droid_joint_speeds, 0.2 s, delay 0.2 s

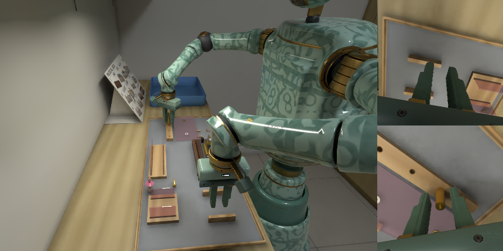R joints 93 43 -114 89 108 -75 19, 501 -262 50, 0 0 -100, 77 -64 0, 28. L joints 106 68 -116 119 110 -87 -14, 397 327 135, -1 1 -100, 100 -1 -1, 20. Torso joints 340. Base. Camera 528 703 570, -11 -86 -49, -99 11 3

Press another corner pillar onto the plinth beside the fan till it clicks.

[0.03, 0.01, 0.00, 0.02, 0.02, -0.03, 0.01, 1.00, 0.00, 0.00, 0.00, 0.00, 0.00, 0.00, 0.00, 0.82, 0.000, 0.000, 0.000, 0.00]
